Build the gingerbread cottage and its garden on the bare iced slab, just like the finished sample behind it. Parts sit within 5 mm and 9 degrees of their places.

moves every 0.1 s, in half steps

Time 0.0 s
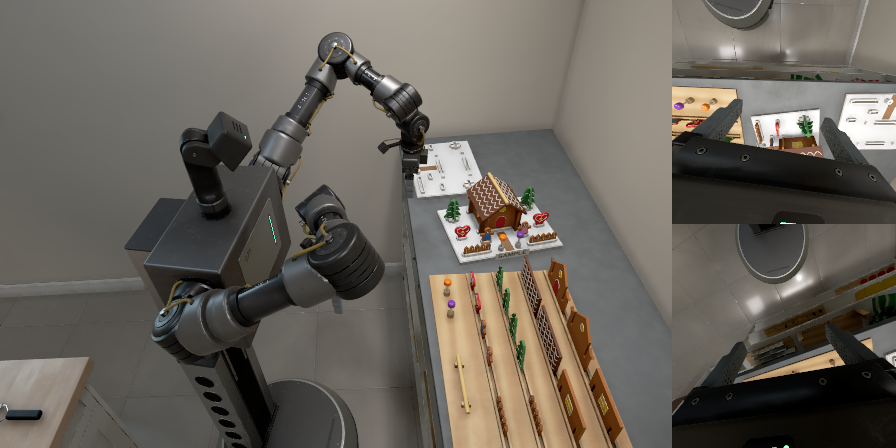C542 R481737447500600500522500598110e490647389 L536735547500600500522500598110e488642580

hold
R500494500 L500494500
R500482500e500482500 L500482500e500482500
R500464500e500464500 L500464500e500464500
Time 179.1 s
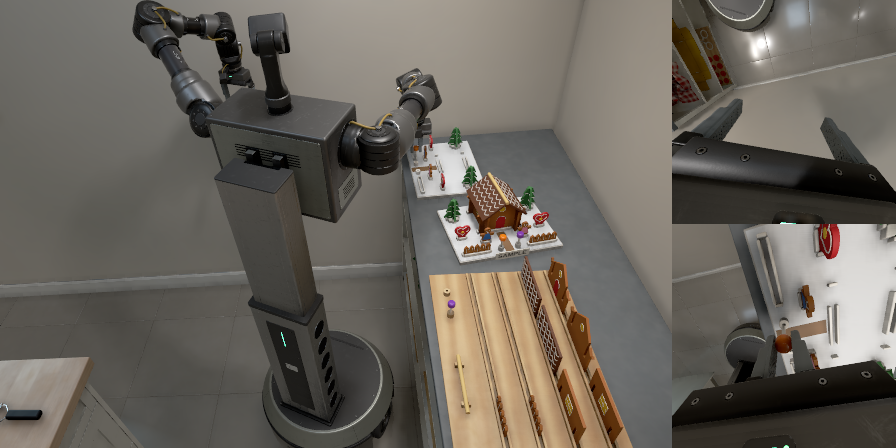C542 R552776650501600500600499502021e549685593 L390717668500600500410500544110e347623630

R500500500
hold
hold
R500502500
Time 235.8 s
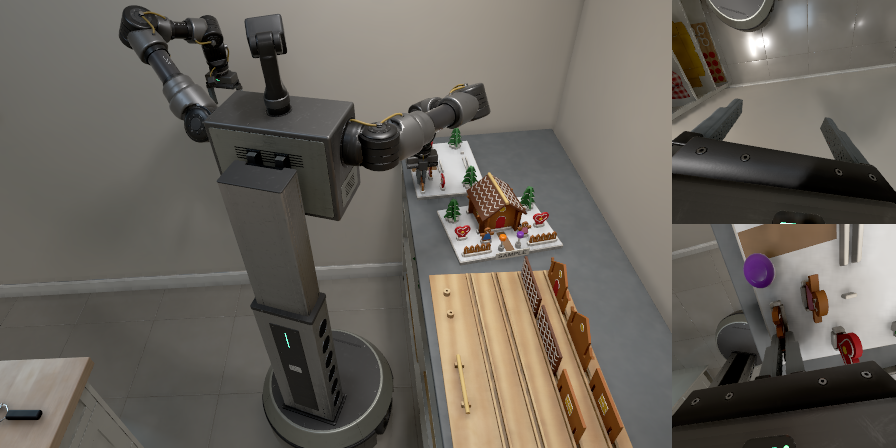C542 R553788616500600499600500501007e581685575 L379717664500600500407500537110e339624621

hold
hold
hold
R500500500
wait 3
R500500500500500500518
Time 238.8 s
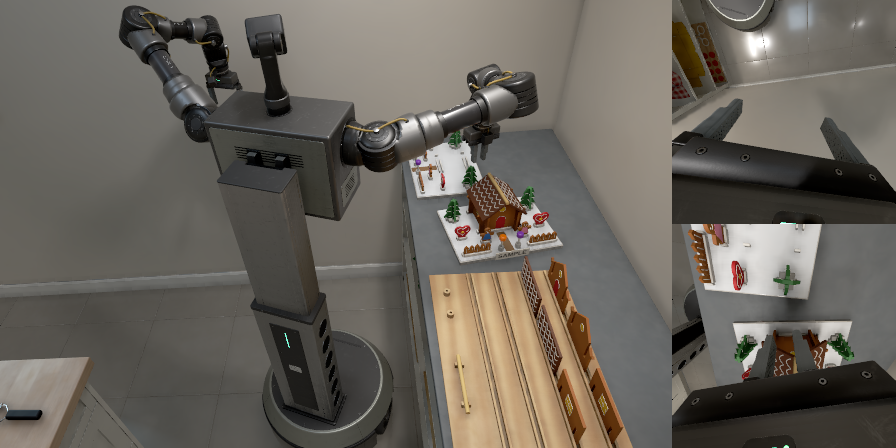C542 R600751593500600500594500535025e601661536 L379717664500600500407500537110e339624621

R600482449499476498500
R599482450499476498500
R602482451499476498500
R600482452500478500500
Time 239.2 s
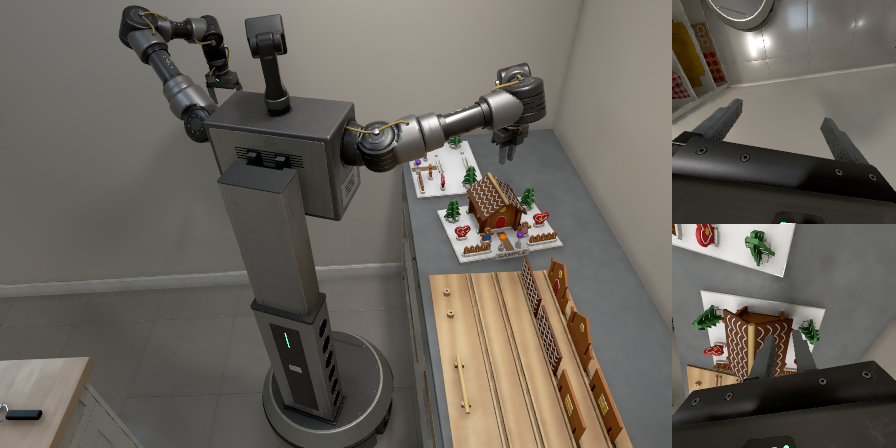C542 R618748585500600500587500549025e603661528 L379716664500600500407500537110e339624621

R598484453502482499500
R590488456501484497500
R575500461499488498500e498496508
R553512475499492498500
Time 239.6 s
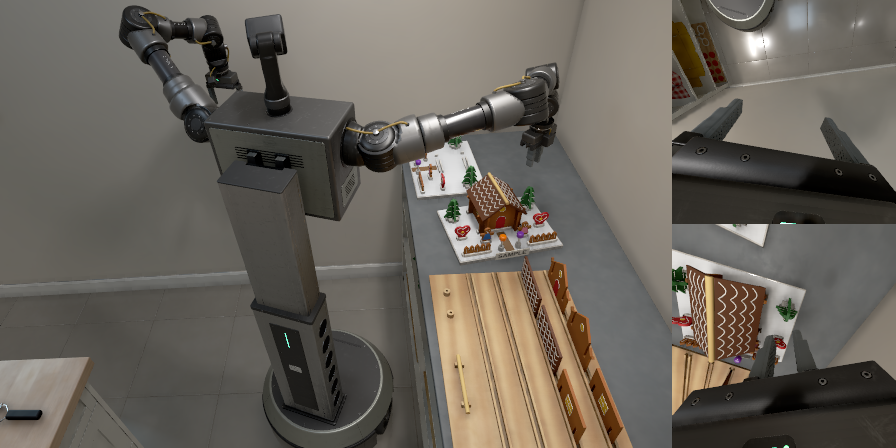C542 R638746574500600500580500560025e603660527 L379716663500600500407500537110e339624621

R530524488
R511528495
R503518498
hold
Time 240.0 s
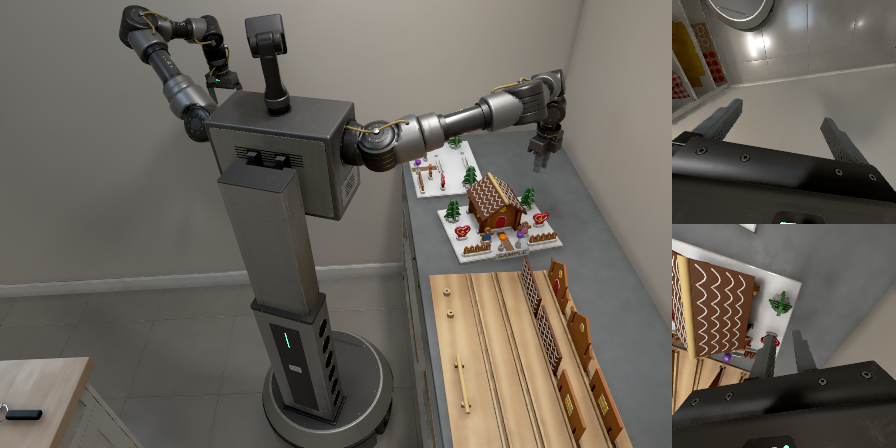C542 R642750573500600500579500561025e603662528 L379717664500600500407500537110e339624621

R500500500
hold
hold
hold
hold
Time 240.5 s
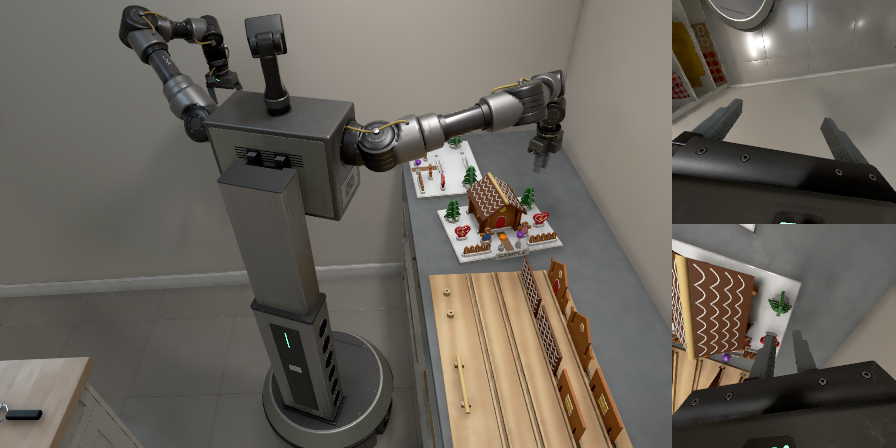C542 R642750573501600500579500561025e603662528 L379717664500600500407500537110e339624621

R498500501
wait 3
B500500498
B500500491
B500500479
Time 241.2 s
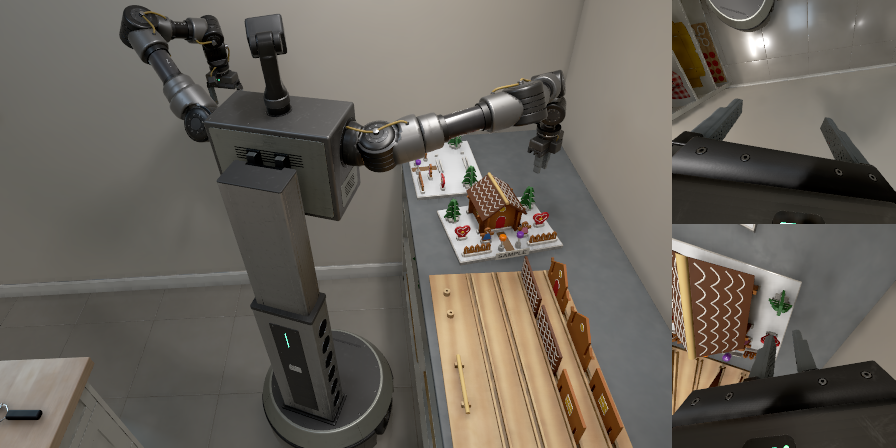C542 R642750571501600500580500560025e604662527 L380717664500600500407500538110e340624622

R503500498 B500500465
R504502495 L504498500 B500500453
R504502495 L506498498 B500500444
R502502496 L506498498 B500500436
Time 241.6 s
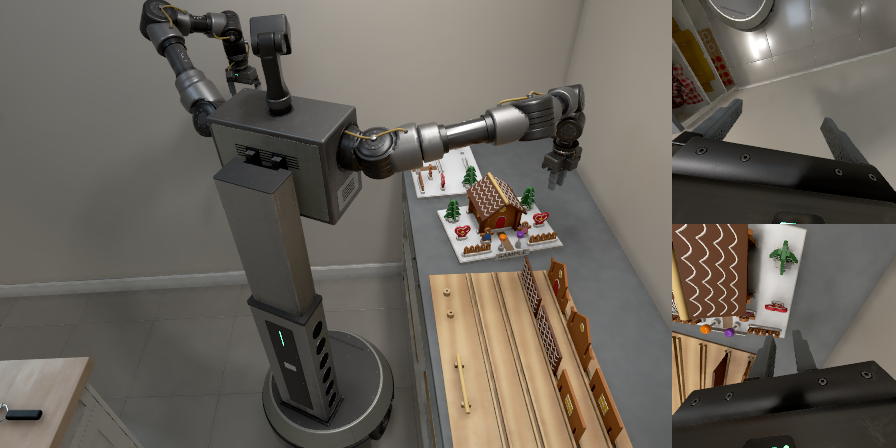C542 R648750545501600500587500549025e603662506 L399717671500600500413500549110e354624635

R501500497 B500500429
B500500424
B500500422
B500500422
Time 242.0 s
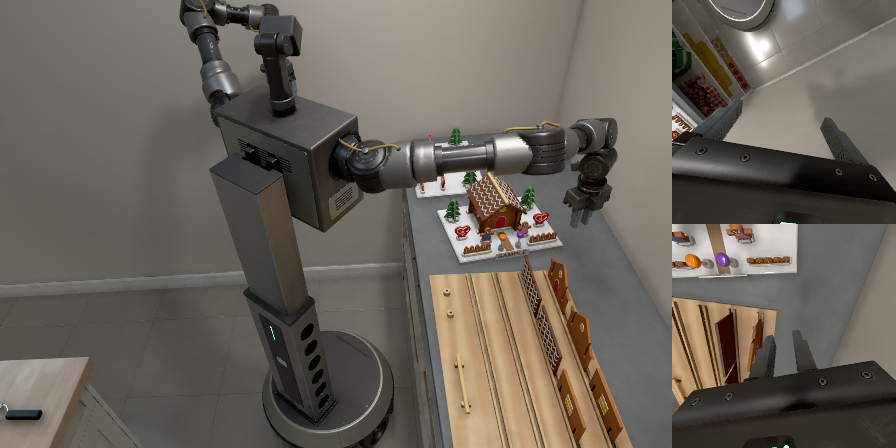C542 R648750500500600500596500529025e596662472 L434717677500600500426500567110e381623652

R499498498 B500500423
L500500500 B500500427
B500500433
B500500441
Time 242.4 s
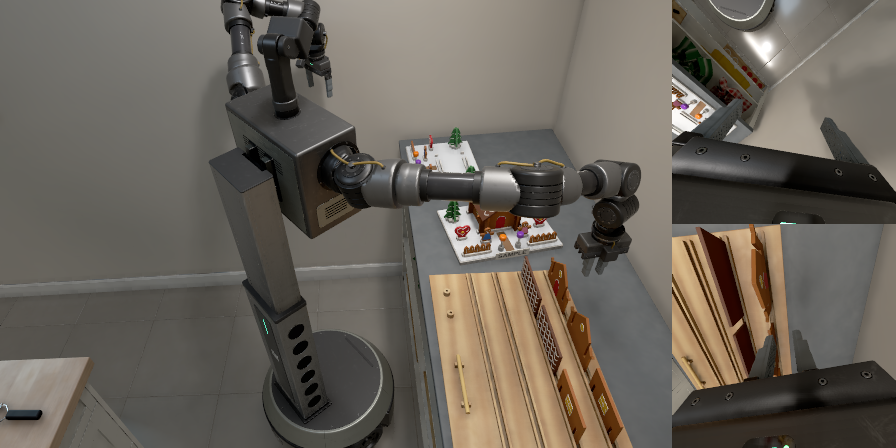C542 R639750456500600500600500508025e582662440 L468716676500600500442500581110e412623662

R499500503 B500500452
L497500502 B500500462
R500498504 B500500474
R500498504 L497500502 B500500487
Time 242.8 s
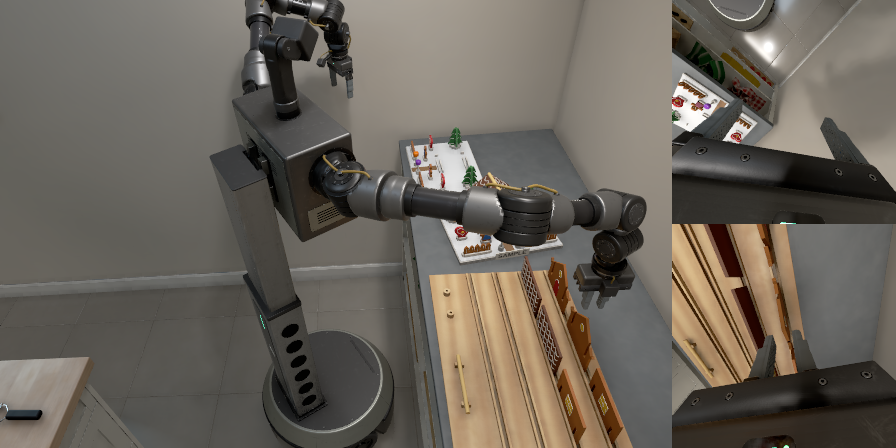C542 R631750433500600500600500496025e572662424 L486716672500600500452500588110e428623665

R502498506 L495502503
hold
R499498503
hold
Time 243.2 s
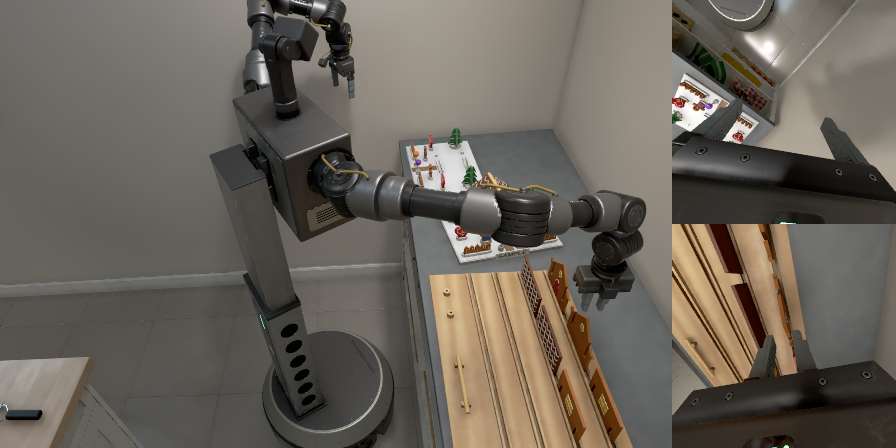C542 R630750433500600500600500495025e572662424 L487717672500600500452500588110e429624665

L501498497
hold
hold
hold
